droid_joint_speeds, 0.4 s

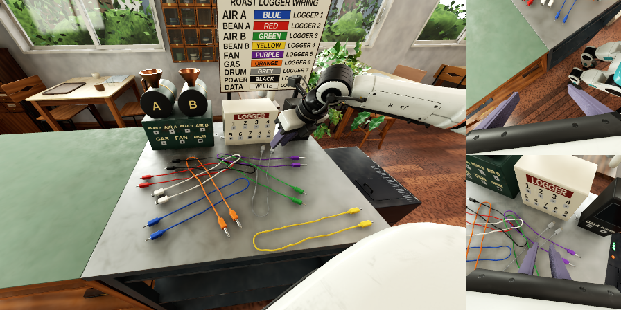R joints 132 84 -124 121 -102 73 45, 470 -402 970, 48 -5 -88, -11 -99 0, 29. L joints 94 97 -68 121 -70 98 -22, 327 392 1021, 16 -20 -97, -77 -64 0, 128. Torso joints 324. Base. Head -29 40. Camera 144 -41 1302, 67 -37 -64, -49 -87 0

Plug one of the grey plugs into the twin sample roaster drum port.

[-0.30, -0.44, -0.07, -0.11, -0.46, -0.10, 1.09, 0.78, 0.00, 0.00, 0.00, 0.00, 0.00, 0.00, 0.00, 0.00, 0.000, 0.000, 0.000, 0.000, 0.00, 0.00]
